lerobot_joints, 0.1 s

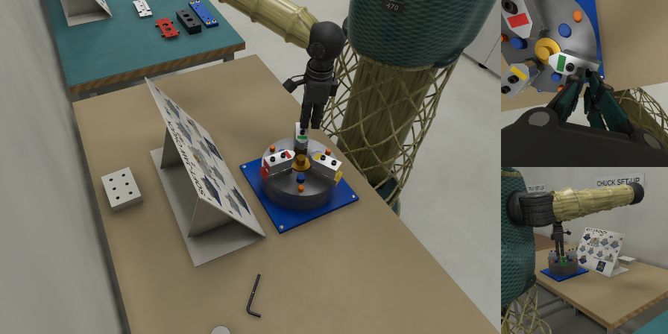R joints 96 37 71 132 83 75 152, 504 -47 167, 1 0 -100, -84 -54 0, 11. Torso joints 793. Base. Camera 1197 247 832, -53 -37 -76, -58 81 1
{"j1.pos": 96.1, "j2.pos": 37.4, "j3.pos": 70.7, "j4.pos": 131.9, "j5.pos": 82.6, "j6.pos": 75.5, "j7.pos": 152.2, "grip.pos": 10, "t1.pos": 793.0, "forward.pos": 0.0, "left.pos": 0.0, "turn_left.pos": 0.0}

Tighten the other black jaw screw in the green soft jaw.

{"j1.pos": 96.3, "j2.pos": 38.1, "j3.pos": 70.3, "j4.pos": 132.8, "j5.pos": 82.2, "j6.pos": 75.2, "j7.pos": 136.6, "grip.pos": 23, "t1.pos": 792.2, "forward.pos": -0.1, "left.pos": 0.0, "turn_left.pos": 0.0}
